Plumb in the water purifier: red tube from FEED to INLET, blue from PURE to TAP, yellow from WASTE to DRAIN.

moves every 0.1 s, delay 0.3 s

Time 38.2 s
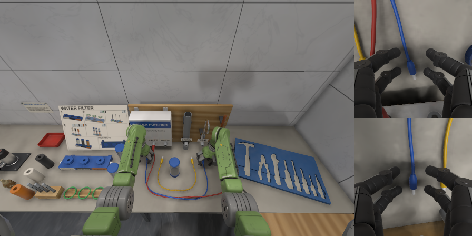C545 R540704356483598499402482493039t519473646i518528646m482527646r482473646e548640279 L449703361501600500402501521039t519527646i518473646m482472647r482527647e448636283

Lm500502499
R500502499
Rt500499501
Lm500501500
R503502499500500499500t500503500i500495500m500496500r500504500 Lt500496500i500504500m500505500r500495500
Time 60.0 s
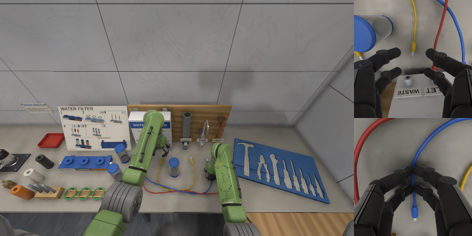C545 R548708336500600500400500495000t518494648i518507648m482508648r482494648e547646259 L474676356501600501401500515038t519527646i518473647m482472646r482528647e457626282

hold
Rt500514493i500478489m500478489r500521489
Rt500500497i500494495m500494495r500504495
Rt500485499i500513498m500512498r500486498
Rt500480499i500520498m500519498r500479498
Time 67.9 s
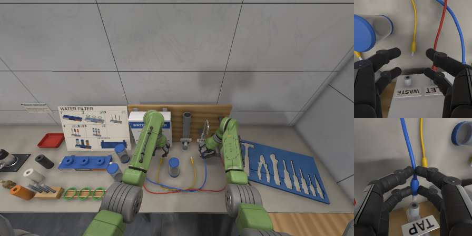C545 R538689360466594499406466499000t518495646i518510646m482513645r482492643e551636284 L474676356501600501401500515038t519527646i518473647m482472646r482528647e457626281

R501498507
R500498507
R499499505
R499499503
hold
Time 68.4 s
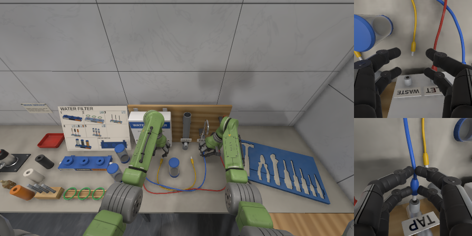C545 R539689363466594501406466497000t518495646i518510646m482513645r482492643e552635285 L474676356501600500401500515038t519527646i518473647m482472646r482528647e457626281

hold
R500500504
R500500509
R500499514
R500499516
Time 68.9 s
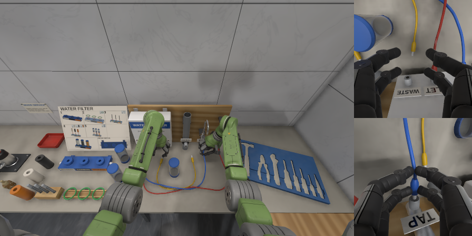C545 R538689365466594501406466497000t518495646i518510646m482513645r482492643e552635287 L474676356501600501401500515038t519527646i518473647m482472646r482528647e457626281

R501498517501500500500
R501499518
R501498516
R501499514r500550449
R501499509
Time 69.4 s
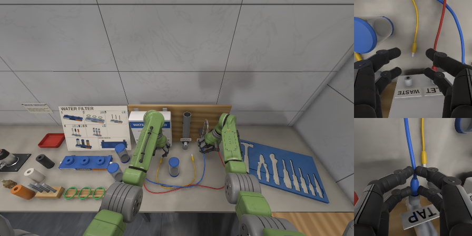C545 R538690370465594500406466498000t519495646i518510646m482513645r482492643e552632294 L474676357501600501401500515038t519527646i518473647m482472646r482528647e457626283

R501499503
R500499498
R500499495
R500499495
hold
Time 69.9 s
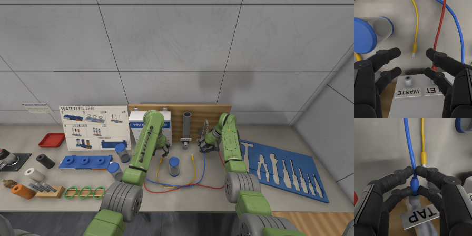C545 R538689370466594501406466497000t519495646i518510646m482513645r482492643e552632293 L474676357501600501401500515038t519527646i518473647m482472646r482528647e457626283

hold
hold
hold
hold
hold
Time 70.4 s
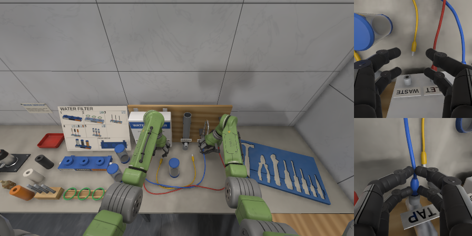C545 R539689367466594502406466497000t518495646i518510646m482513645r482492643e552633288 L474676356501600500401500515038t519527646i518473647m482472646r482528647e457626280

hold
Rt500543463i500445444m500447451r500548454 L500502498
Rt500526481i500460470m500462474r500533477 L500504498
Rt500496498i500495495m500494497r500500499 L499506498
Rt500479500i500516500m500513501r500481503 L499507499
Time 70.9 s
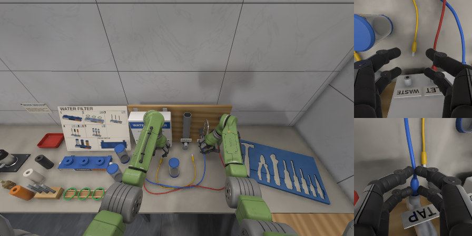C545 R539689367466594502406466497000t518494646i518510646m482513645r482493643e552633288 L474676356501600500401501515038t519527646i518473647m482472646r482528647e457626280

Rt500478500i500519500m500516501r500478503 L500509499500499500500
R501499496t500481502i500521503m500517502r500478504 L500510499
R503489492t500494501i500509501m500508501r500491501 L500511499500499500500
R506481484m500501501r500499501 L499512500501498500500
R506480468i500499500m500498500r500503500 L500514499
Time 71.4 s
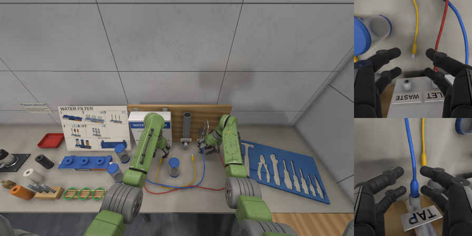C545 R539689367466594501406466497032t518475646i518523646m482524646r482476646e552634289 L474680356500600500401500514038t519527646i518473647m482472646r482528647e457627281

R503484455t500501500 L500514498500498500500
R495490451 L500514498
R486494458 L499514499500498500500
R473498474499499495500 L499516499
R464501491499498490500 L499515500500498500500
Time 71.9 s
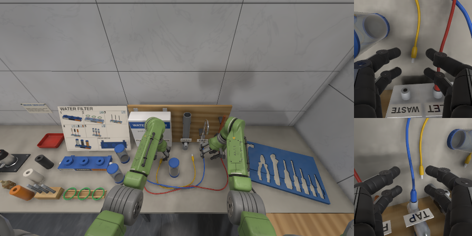C545 R541682353466594502406466497039t518473647i518528647m482527647r482472647e552637278 L474687356500600500401500511038t519527646i518473647m482472646r482528647e457630280

R464506506499496485500 L499514500
R469512513499496483500 L499513500
R478518517500496481500 L500512499
R486522518501497481500 L500511498r500499500
R492526521502496481500 L500510497500499500500
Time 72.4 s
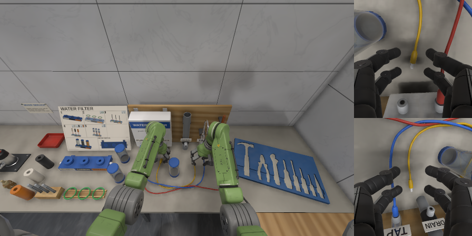C545 R527683347481598500402481494039t518473647i518527647m482527647r482473647e545640271 L473695357500600500400500509038t519527646i518473647m482472646r482528646e457632281

R495529523502496482500 L499508498
R498528521502497487500 L499508498
R499523517502499493500 L499506499
R500513509 Lr500501501
R501504503 L500502498
